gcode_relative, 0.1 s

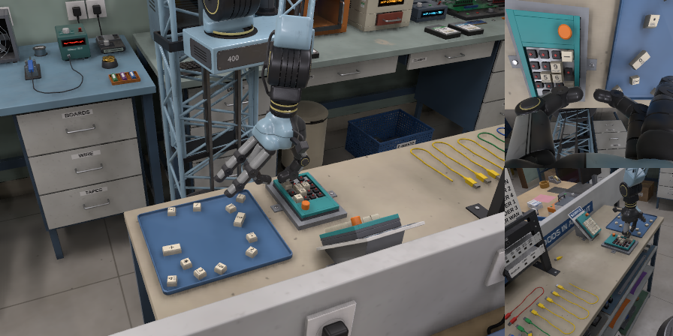R 563 -167 55, -1 -8 -100, -14 -99 9, 16, tips 0 -22 160, 30 122 159, 0 18 160, -30 124 157. Camera 1317 -691 686, -71 44 -55, 52 86 1

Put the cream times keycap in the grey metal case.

G91 G1 X9.0 Y-25.4 Z4.5 A-0.1 B0.1 C0.9 S15.8
